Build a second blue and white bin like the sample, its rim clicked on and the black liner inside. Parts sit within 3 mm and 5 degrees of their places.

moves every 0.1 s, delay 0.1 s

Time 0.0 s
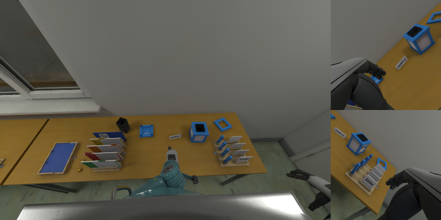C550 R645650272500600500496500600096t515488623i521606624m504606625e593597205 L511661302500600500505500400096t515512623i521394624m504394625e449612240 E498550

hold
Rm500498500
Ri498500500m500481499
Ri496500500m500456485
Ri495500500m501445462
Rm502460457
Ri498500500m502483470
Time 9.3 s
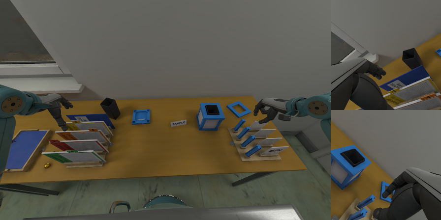C550 R607607335500600500495500600016t515525625i515568626m506544574e624580244 L405593326500600500535500406096t515512623i521394624m504394625e390589250 E498550

hold
E499500
E486499
E458497
E425494
E398492
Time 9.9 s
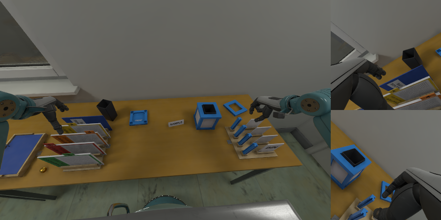C549 R596607345500600500485500599016t515525625i515568626m506544574e622581256 L396593316500600499544499410096t515512623i521394624m504394625e389589239 E492549

E389492
E400493
E429495
hold
hold
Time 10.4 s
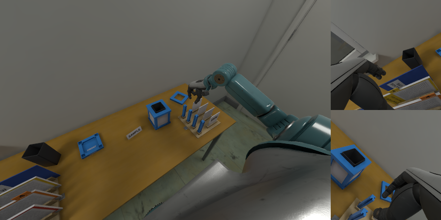C547 R531608377500600500439500579016t515525625i515568626m506544574e597581311 L370594254501600500582499443096t515512623i521394624m504394625e401590183 E463547

hold
hold
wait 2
R500501501
R500505501
R500510500
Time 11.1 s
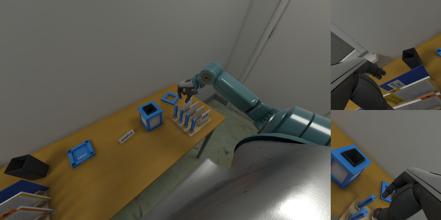C547 R526608378500600500437500577016t515525625i515568626m506544574e594581314 L370594249501600500584499446096t515512623i521394624m504394625e403590180 E461547

R500520500
R500529500
R500536500 L500500500500500501500
R500539500
R500534500500501500500
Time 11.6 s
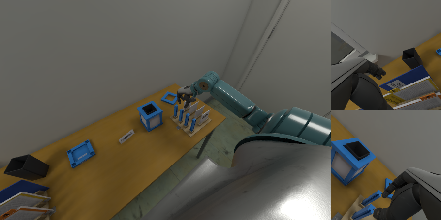C547 R526622378500600500437500577016t515525625i515568626m506544574e593587309 L370594249500600500584500446096t515512623i521394624m504394625e403590180 E461547

R500527500
R500519500
R500514500
R500507500
hold
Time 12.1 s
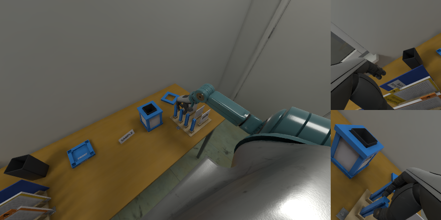C547 R526633378500600500437500578016t515525625i515568626m506544574e591590307 L370594249500600500584500446096t515512623i521394624m504394625e403590180 E461547

hold
Rt500505500i500496500
Rt500507500i500494500
Rt500507500i500494500
Rt500506500i500494500
Rt500505500i501494500
